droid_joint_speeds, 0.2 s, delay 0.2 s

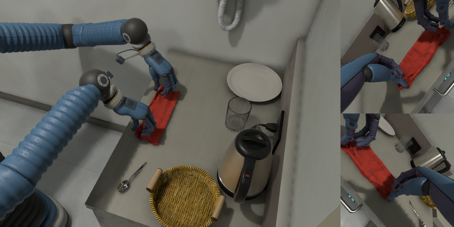R joints 96 -9 -93 88 -131 79 -99, 624 410 800, 3 1 -100, 93 36 3, 20, tips 15 24 144, 23 59 142, 6 59 142, -11 60 137. L joints 6 58 21 117 60 -81 9, 594 604 797, 1 0 -100, -100 7 -1, 20, tips 15 -24 144, 23 -59 142, 6 -60 142, -11 -60 138. Torso joints 233. Camera 1013 -76 1613, -31 56 -77, 88 48 -1

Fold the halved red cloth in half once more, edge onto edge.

[0.04, 0.41, 0.03, 0.38, 0.16, -0.08, -0.19, 0.82, 0.000, 0.000, 0.000, 0.000, 0.000, 0.000, 0.000, 0.000, 0.000, 0.000, 0.000, 0.000, 0.19, 0.06, -0.22, -0.05, 0.38, 0.05, -0.52, 0.81, 0.000, 0.000, 0.000, 0.000, 0.000, 0.000, 0.000, 0.000, 0.000, 0.000, 0.000, 0.000, 0.000]
